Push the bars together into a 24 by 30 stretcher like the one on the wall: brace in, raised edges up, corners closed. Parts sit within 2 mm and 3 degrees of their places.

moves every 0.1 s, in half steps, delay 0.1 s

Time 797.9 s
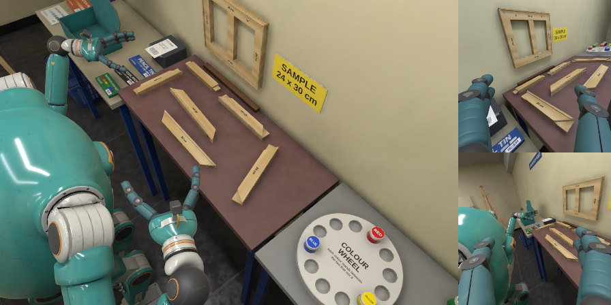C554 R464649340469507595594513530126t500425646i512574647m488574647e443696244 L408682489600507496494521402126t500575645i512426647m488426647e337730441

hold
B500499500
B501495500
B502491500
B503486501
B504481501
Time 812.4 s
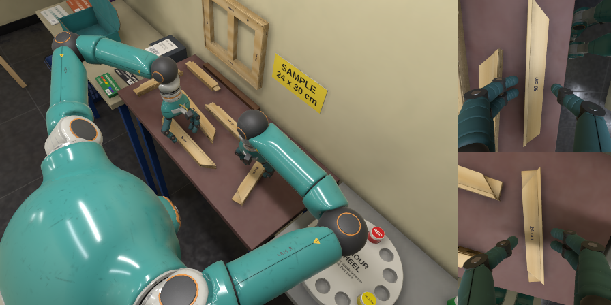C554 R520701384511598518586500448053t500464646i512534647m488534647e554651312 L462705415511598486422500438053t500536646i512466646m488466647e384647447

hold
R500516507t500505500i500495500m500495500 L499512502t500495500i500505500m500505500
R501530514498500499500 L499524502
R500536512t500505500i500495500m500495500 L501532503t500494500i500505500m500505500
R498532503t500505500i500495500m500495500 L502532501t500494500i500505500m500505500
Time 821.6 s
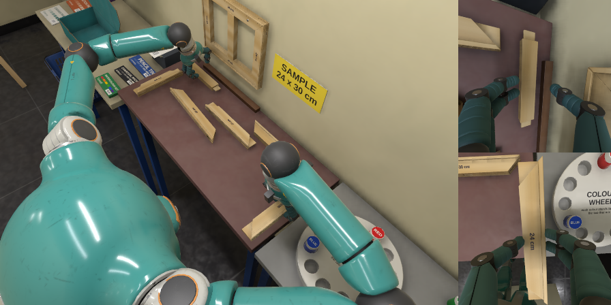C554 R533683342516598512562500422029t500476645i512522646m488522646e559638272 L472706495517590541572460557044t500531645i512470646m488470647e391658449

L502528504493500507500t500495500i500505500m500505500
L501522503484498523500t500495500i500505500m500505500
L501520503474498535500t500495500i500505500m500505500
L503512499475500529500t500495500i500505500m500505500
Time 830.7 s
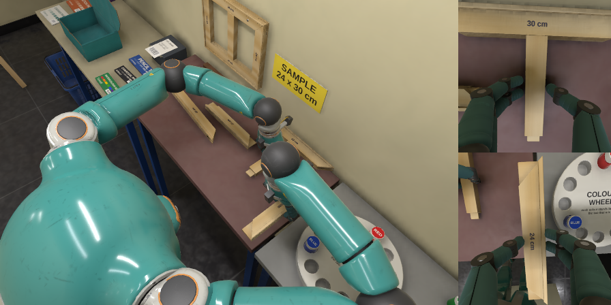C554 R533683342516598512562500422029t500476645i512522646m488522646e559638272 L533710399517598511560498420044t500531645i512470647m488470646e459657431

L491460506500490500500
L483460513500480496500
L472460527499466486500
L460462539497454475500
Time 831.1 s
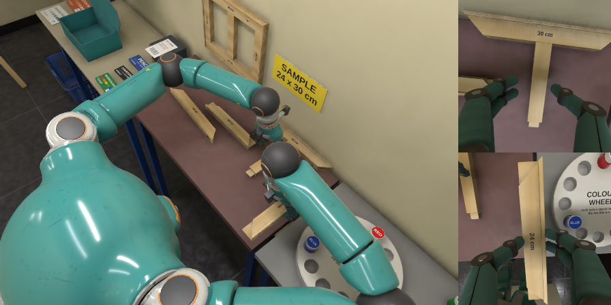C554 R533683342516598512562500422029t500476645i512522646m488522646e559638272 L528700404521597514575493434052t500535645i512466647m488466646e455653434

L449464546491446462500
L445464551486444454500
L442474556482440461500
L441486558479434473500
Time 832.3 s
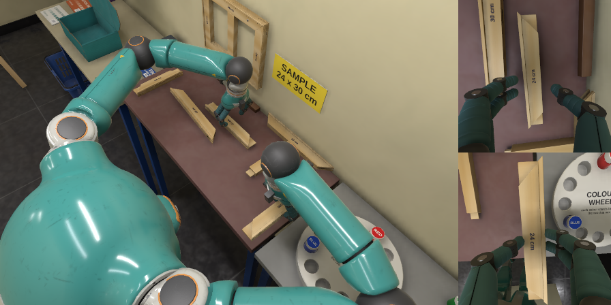C554 R533683342516598512562500422029t500476645i512522646m488522646e559638272 L500704432489598517582499557052t500535645i512466647m488466646e435649445

L491508511501488503500
hold
L500500500500500500500
L500500500
hold
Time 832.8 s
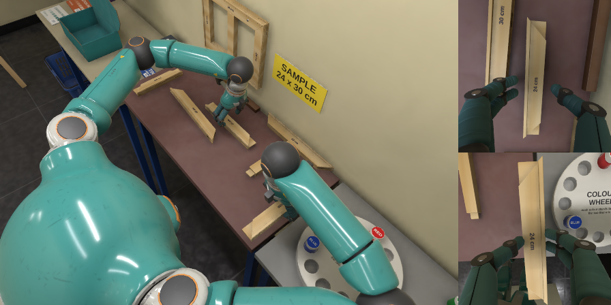C554 R533683342516598512562500422029t500476645i512522646m488522646e559638272 L499705434487598516578500562052t500535645i512466647m488466646e435649445

hold
L500514500t500496500i500504500m500504500
L501528498500498500500i500505500
L501534498t500496500i500505500m500504500
L500530500t500496500i500505500m500504500
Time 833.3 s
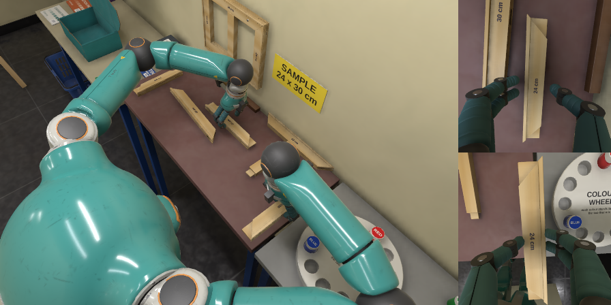C554 R533683342516598512562500422029t500476645i512522646m488522646e559638272 L499709434487598516578500563046t500532645i512469647m488469646e435652445

L500520500t500496500i500505500m500504500
L500510500t500496500i500505500m500504500
L500504500t500496500i500505500m500504500
Lt500496500i500505500m500504500
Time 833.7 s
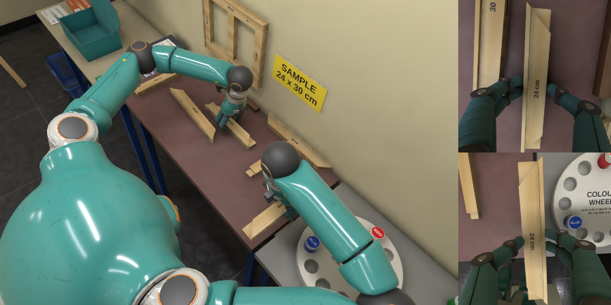C554 R533683342516598512562500422029t500476645i512522646m488522646e559638272 L499713434487598516578500563036t500527645i512475647m488473646e435653445

Lt500501501i500501500m500504501
Lm500504501
Lt500501500m500504500
Lm500506500
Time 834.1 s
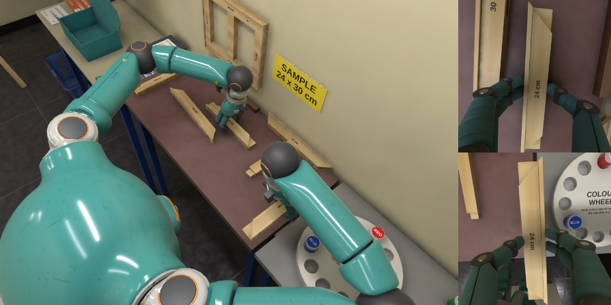C554 R533683342516598512562500422029t500476645i512522646m488522646e559638272 L499712433487598516578500563035t500528646i512476647m488476647e435653445

Lt500493498i500505499m500505499
Lt500479493i500515495m500514495
Lt500468486i500523491m500523491
L500500500t500466483i500526489m500526489
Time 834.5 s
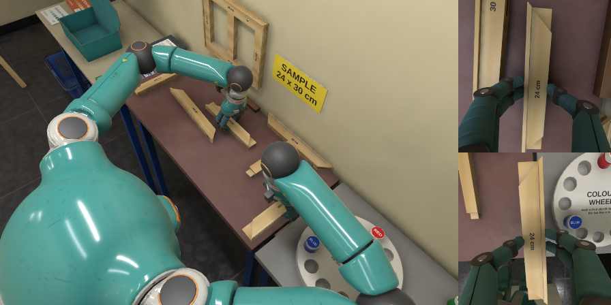C554 R533683342516598512562500422029t500476645i512522646m488522646e559638272 L499713434487598516578500563030t500525645i512478646m488478646e435653445

L500498500t500472488i500522492m500522492
Lt500477491i500519493m500519493
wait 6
L500498500
hold
hold
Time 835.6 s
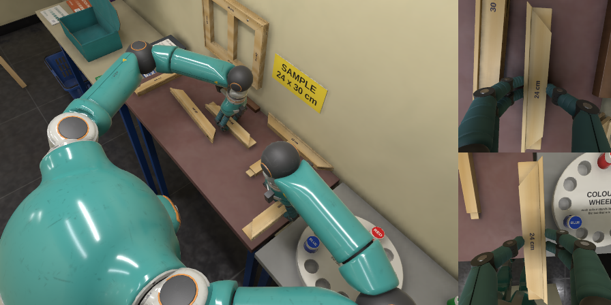C554 R533683342516598512562500422029t500476645i512522646m488522646e559638272 L499712434487598516578500563030t500525645i512478646m488478646e435653445

hold
L500474500
L501448498500502500500
L500444496500510500500
L499456490500522500500t500474489i500521492m500521492e498464499
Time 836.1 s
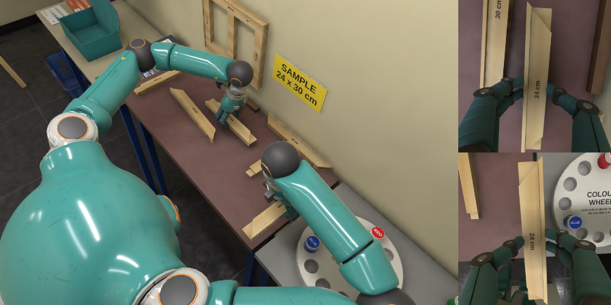C554 R533683342516598512562500422029t500476645i512522646m488522646e559638272 L499705433487598517579500561030t500525645i512478646m488478646e435649445

L502468485502540501500t500471487i500524490m500524490e497460498
L504476479501554503500t500468485i500526489m500526489e497472498
L505478473501568503500
L504484470501578503500
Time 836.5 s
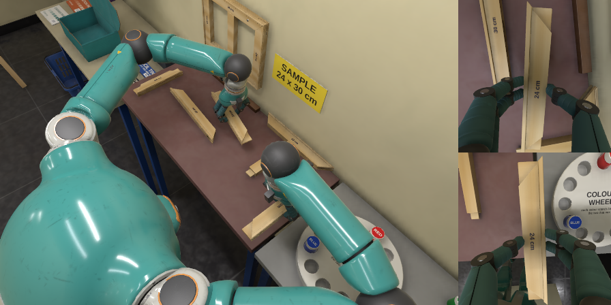C554 R533683342516598512562500421029t500476645i512522646m488522646e559638272 L500698430493598520595500532029t500525645i512478646m488478646e434643445

L506490471501580503500
L506498471501580503500
L504508470501580503500
L505514473501580503500
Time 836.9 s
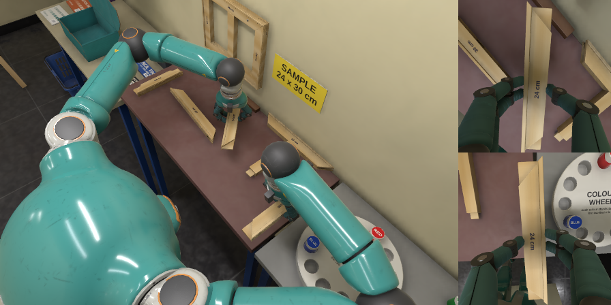C554 R533683342516598512562500422029t500476645i512522646m488522646e559638272 L501697423505598521596501471029t500525645i512478646m488478646e432643446

L506518475501572503500
L505522477502562501500
L502522485502544501500
L501522491500528500500
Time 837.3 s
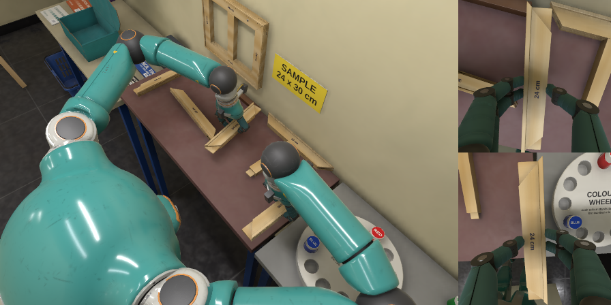C554 R533683342516598512562500422029t500476645i512522646m488522646e559638272 L502701418514598516569502428029t500525645i512478646m488478646e430646447

L500534496500514500500
Rt500532485i500473488 L501544498500506500500
L501534498
L500514500
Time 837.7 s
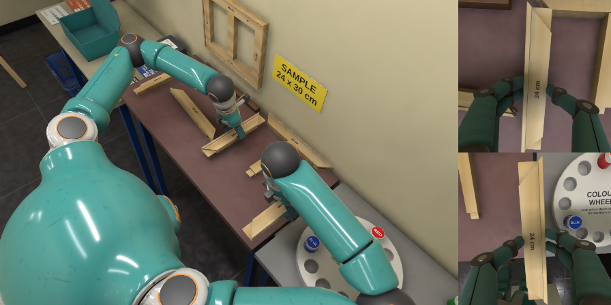C554 R533683342516598512562500422029t500476645i512522646m488522646e559638272 L502709417515598515562502421029t500525645i512478646m488478646e430650447

L500504500
hold
hold
hold
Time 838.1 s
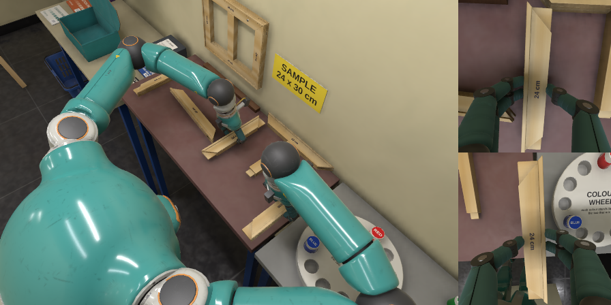C554 R533683342516598512562500422029t500476645i512522646m488522646e559638272 L502710417515598515562502421029t500525645i512478646m488478646e430650447

L504504505497500501500
L506510509496500502500
L506512509
L506512506
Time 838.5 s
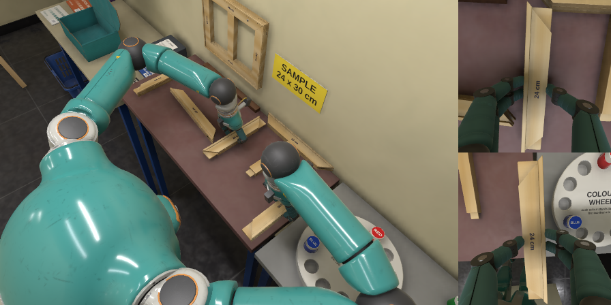C554 R533683342516598512562500422029t500476645i512522646m488522646e559638272 L504712418514598513562501421029t500525645i512478646m488478646e430651447

L505508503
hold
hold
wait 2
L502500504
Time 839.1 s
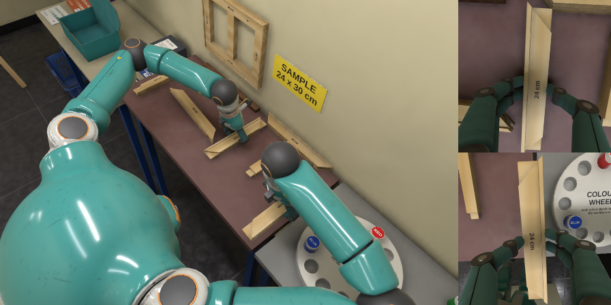C554 R533683342516598512562500422029t500476645i512522646m488522646e559638272 L504713418515598513562501421029t500524644i512478646m488478646e430652447

L506500506500498500500
L507500504
L507500504
L511500509
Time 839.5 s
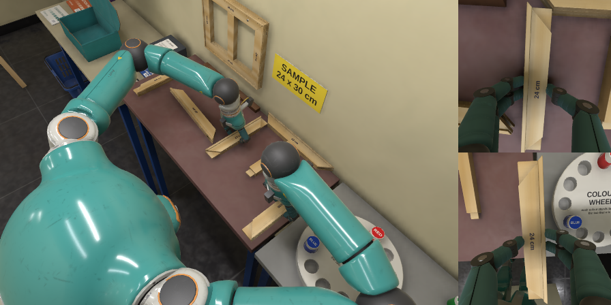C554 R533683342516598512562500422029t500476645i512522646m488522646e559638272 L505713420514598513562501422029t500524644i512478646m488478646e431652447

L518500513500500500500
L522500518
L524500519
L525500520
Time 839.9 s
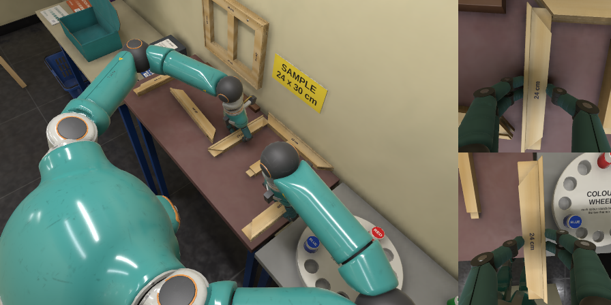C554 R533683342516598512562500422029t500476645i512522646m488522646e559638272 L508713422514598512562501422029t500524644i512478646m488478646e433652446

L525500520
L525500520t500469486i500527488m500527488
L524500519
L517500515
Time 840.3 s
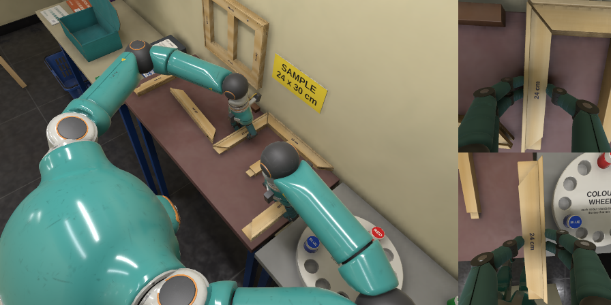C554 R533683342516598512562500422029t500476645i512522646m488522646e559638272 L512713425514598512562501422029t500525645i512478646m488478646e435653445

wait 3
L510500511
hold
hold
R508506517 L507500507t500476490i500520492m500520492
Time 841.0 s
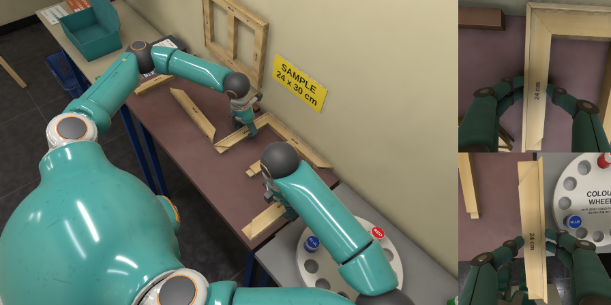C554 R533683342516598513562500422029t500476645i512522646m488522646e559638272 L512713425514598512562501422029t500525645i512478646m488478646e435653445

R519512535 L504500505t500491498i500507498m500507498
R530526558 L502500504t500501500i500499500m500499500
R537542574498498499500 Lt500502500i500498500m500498500
R539556578498498499500e501530559 L501498503t500503500i500497500m500497500
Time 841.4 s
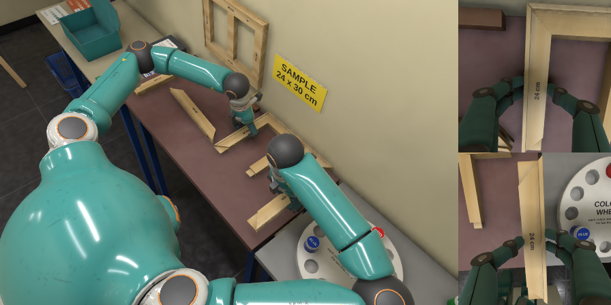C554 R540690356516598512563499422029t500476645i512522646m488522646e560642281 L512713425514598513562501422035t500528645i512476646m488476646e435653446

R537564570 L500492500t500503500i500496500m500496500
R526554549500500500500 L498476499t500509500i500491500m500490500
R516542528 L497460501i500491500
R508544514 L488454504497492501500t500504500
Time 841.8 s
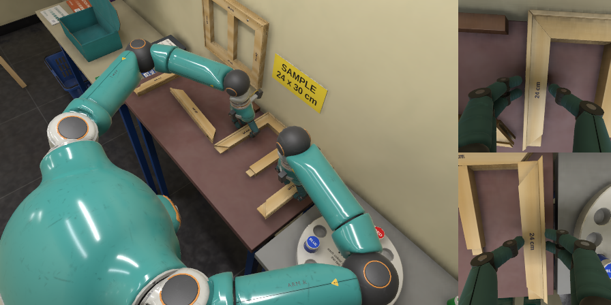C554 R545700365516598511563499422029t500476645i512522646m488522646e560649290 L512708425514598513562501422049t500535645i512469646m488468646e434650446

R502548504 L477458511497480501500
R499532502 L459460522498466492500
R500512500 L443460531498454480500
R499502502 L429462539499446467500
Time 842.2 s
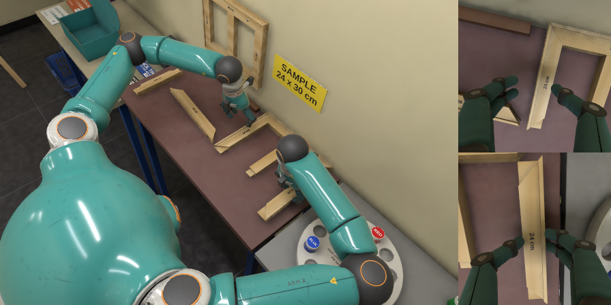C554 R545707366516598511563499422029t500476645i512522646m488522646e560652290 L504699430518597515579495439052t500535645i512466646m488466646e424646448

L424466540502442459500
L421474541500438462500
L421486541491434473500
L427504542477436495500
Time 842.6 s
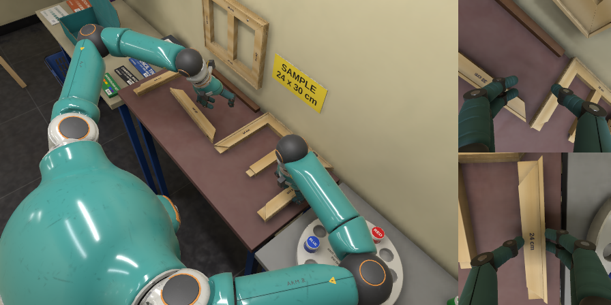C554 R545707366516598511563499422029t500476645i512522646m488522646e560653290 L487693439532591527594472482052t500535645i512466646m488466646e398641449

L433518544462440512500
L439528542453446520500
R500500500 L443534540449452523500e484498495
L446534535454456518500
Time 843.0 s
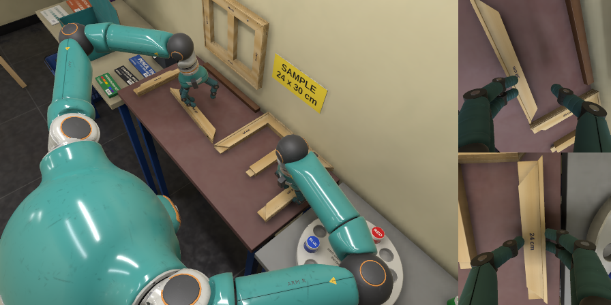C554 R545707366516598511563499422029t500476645i512522646m488522646e560652290 L473698448512599505594487530052t500535645i512466646m488466646e391640448

L450532533462458512500
L462528524475468506500
L474518515487480502500
L486510508496488500500
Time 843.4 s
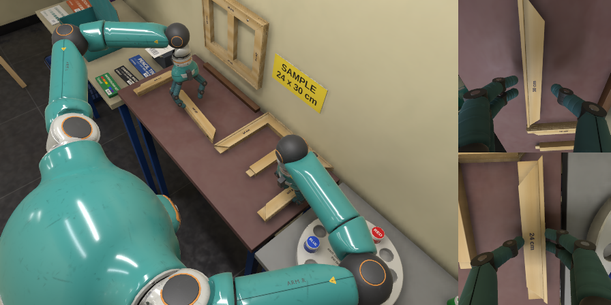C554 R545707366516598511563499422029t500476645i512522646m488522646e560652290 L464704453508599487584501554052t500535645i512466646m488466646e386641447

hold
L500502500
hold
hold
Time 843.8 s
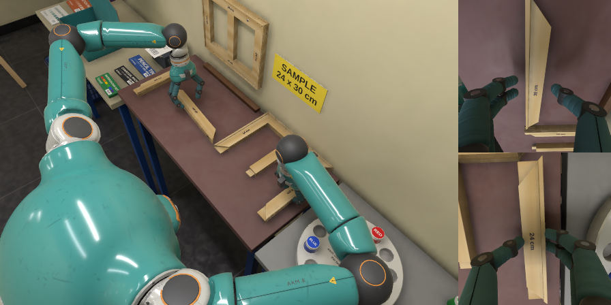C554 R545707366516598511563499422029t500476645i512522646m488522646e560652290 L464704453509599487583500556052t500535645i512466646m488466646e385641447

hold
R505504503 L501512498t500496500i500504500m500505500
R509510505 L502524497
R509512505 L503530499t500496500i500505500
R507510504 L502530501t500496500i500504500m500505500
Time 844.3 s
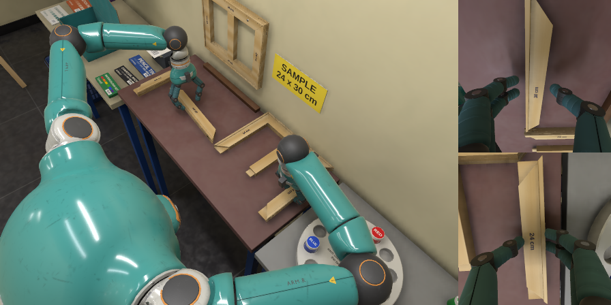C554 R546709367516598511563499422029t500476645i512522646m488522646e560653290 L464708453508599487583500556046t500532645i512469646m488469646e386642447

R505506503 L500522500t500496500i500504500m500505500
R503502502 L500510500t500496500i500504500
L500504500t500496500i500504500m500504500
Lt500496500i500504500m500504500
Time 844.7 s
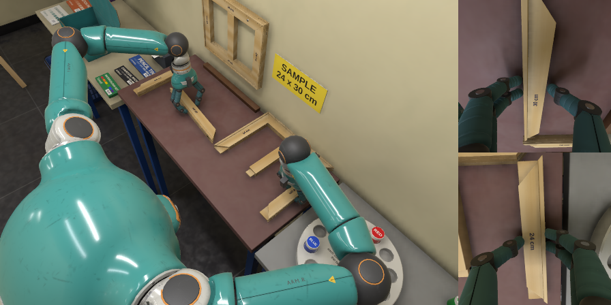C554 R547710367516598511563499422029t500476645i512522646m488522646e560654290 L464712453509599487583500556037t500528645i512473646m488474646e386643447

Lt500496500i500504500m500504500
Lt500501500i500504500m500499500
Lt500494499i500504499m500505499
Lt500480493i500513496m500515495
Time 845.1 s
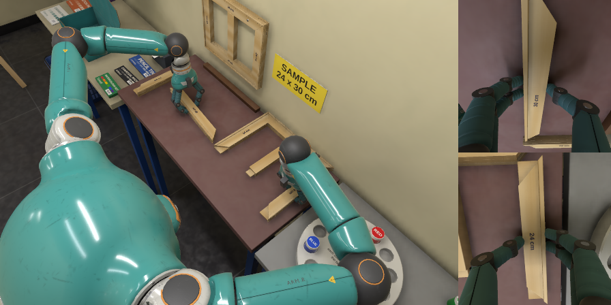C554 R547710367516598511563499422029t500476645i512522646m488522646e560654290 L464712453509599487583500556032t500526645i512476646m488476646e386643447

Lt500468486i500522492m500524491
Lt500467484i500525490m500526490
Li500527489m500527489
R503500502 Lt500468484m500528489
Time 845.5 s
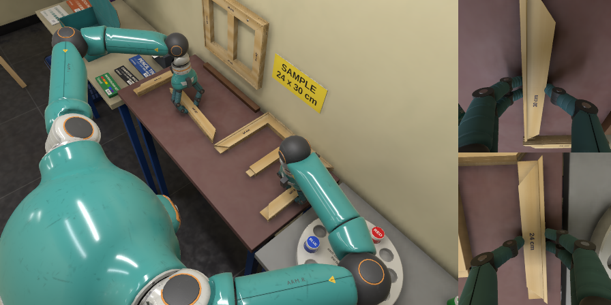C554 R547710367516598511563499422029t500476645i512522646m488522646e560654290 L464712453509599487583500556029t500523645i512477646m488477646e386643447

R504500505
R506500506
R506500506
R511500509
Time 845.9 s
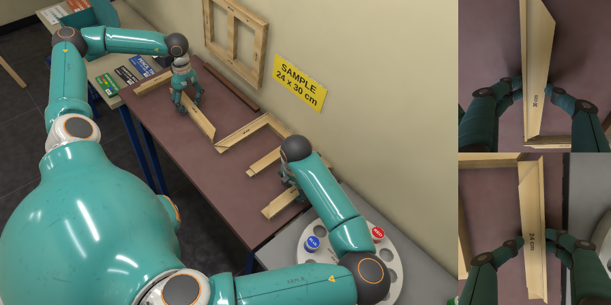C554 R548710368516598511563499422029t500476645i512522646m488522646e560654291 L464712453509599487583500556029t500523644i512477646m488477646e386643447

R518500513
R520500517
R524500519
R525500520 L502500501
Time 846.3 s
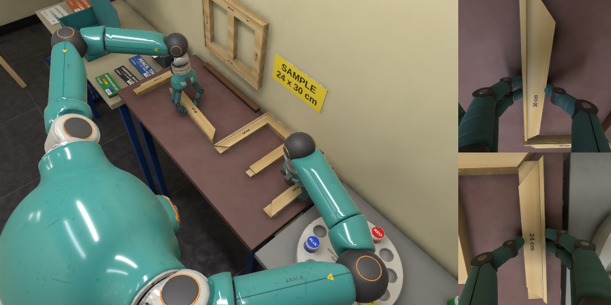C554 R551710370516598511563499422029t500476645i512522646m488522646e559654293 L464712453509599487583500556029t500523644i512477646m488477646e386643447

R525500520
R524500519
R522500518
R517500515
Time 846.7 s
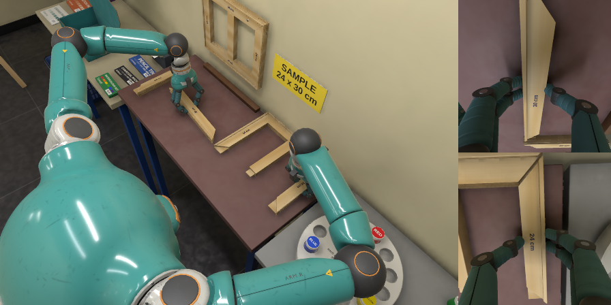C554 R555710373516598511563499422029t500476645i512522646m488522646e559654295 L464712453509599487583500556029t500523644i512477646m488477646e386643447

R513500510
hold
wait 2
R507500504t500517494i500486495m500486495 L502476501
R505500503t500499500i500499500m500499500 L501452498
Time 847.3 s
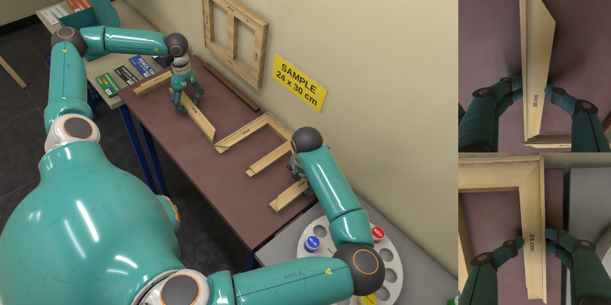C554 R555710374516598511563499422030t500475645i512522646m488522646e559654295 L464710453508599487583500556029t500523644i512477646m488477646e386643447

R503500502t500499500i500501500m500501500 L507446488
R502500501t500498500i500502500m500502500 L514454473
R500498500t500497500i500503500m500504500 L527464448500498500500
R498492499t500493500i500509500m500509500 L538470427
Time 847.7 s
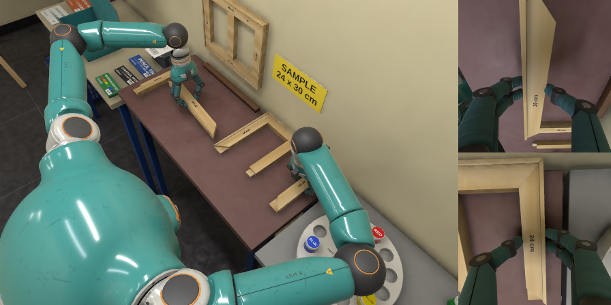C554 R555710374516598511563499422035t500472645i512525646m488524646e559654295 L466700448509599487583500556029t500523644i512477646m488477646e387640447

R498476499t500492500i500509500m500509500e502496501 L546472409500498500500e546498509
R498462499m500507500e501478498 L551474398498496499500e559498510
R490456501507502500500 L552480391497496501500e574506510
R480454506518506497500 L555488391498496499500e585510507
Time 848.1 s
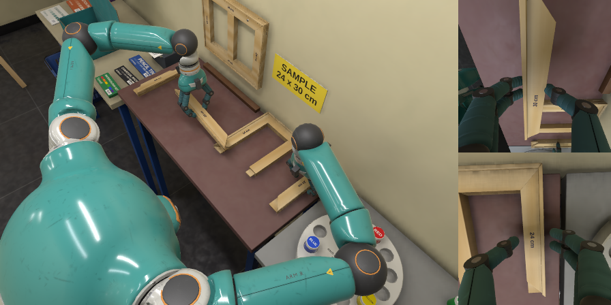C554 R555703374516598512562499422051t500465645i512533646m488533646e559650294 L476694428509599487582501558029t500523644i512477646m488477646e400641449

R463468508529510494500 L555500391e592510502
R450474509540514492500 L555506391498496499500e599508495
R456488506535512493500 L555516391
R471496506522506495500 L553524394497496501500
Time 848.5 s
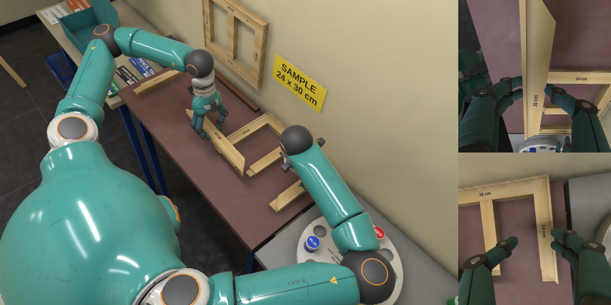C554 R546696376523592533556515419053t500464645i512534646m488534646e560650288 L488695403509599487580501560029t500523644i512477646m488477646e422643448

R486502503511502497500 L548528405
L542526420498498499500
R499500502 L528524442498498499500
R499500502500500500500 L516522465
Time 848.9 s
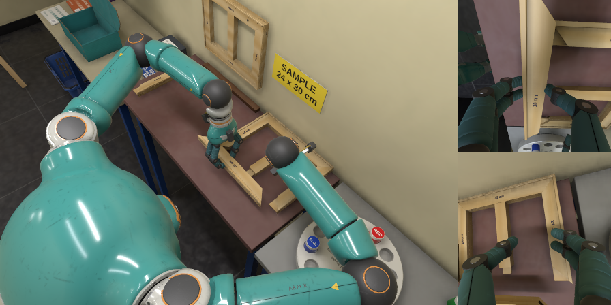C554 R544696377525588539555520419053t500464645i512534646m488534646e560651287 L498701384508599487579502561029t500523644i512477646m488477646e441648443

L508534484
L503544495
L501532498
L500514500
